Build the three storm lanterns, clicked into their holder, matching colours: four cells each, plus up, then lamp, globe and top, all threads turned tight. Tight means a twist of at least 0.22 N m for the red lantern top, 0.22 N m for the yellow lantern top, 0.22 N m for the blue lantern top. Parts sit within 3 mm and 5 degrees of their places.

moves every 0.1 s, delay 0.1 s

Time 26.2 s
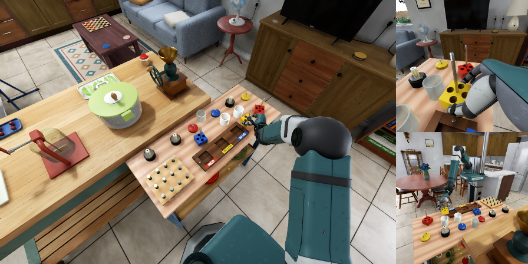C556 R559682390457572554577498564032t514514624i516578625m506543566e555573294 E550557

R454491462499492500500m500501498
R454491462499492500500
R455495463500492500500
R457500466500492501500
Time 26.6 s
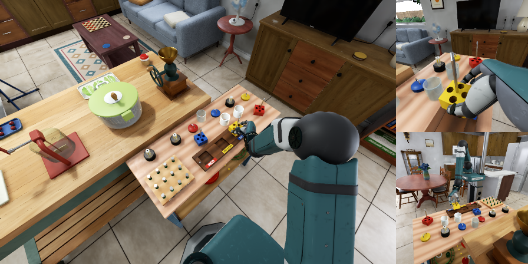C556 R541678373452573549570498572032t515514624i516578625m506544564e547563289 E550557

R466508474500493501500
R475515481500495500500
R486517490
R494515496
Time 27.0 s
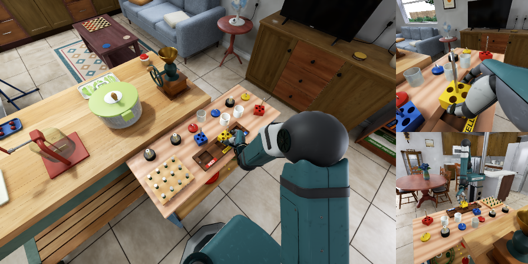C556 R527681361447572544563498578032t515514624i516578625m506544563e540562288 E550557

R498510499
R499504500500500500500
hold
hold
